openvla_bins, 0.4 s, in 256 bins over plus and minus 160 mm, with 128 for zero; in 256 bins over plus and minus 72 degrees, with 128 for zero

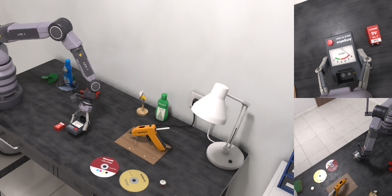R -315 124 1597, -37 92 12, -82 -38 42, 63. Camera 1060, 10 -83 -55

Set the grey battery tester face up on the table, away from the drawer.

120 151 87 133 86 101 140
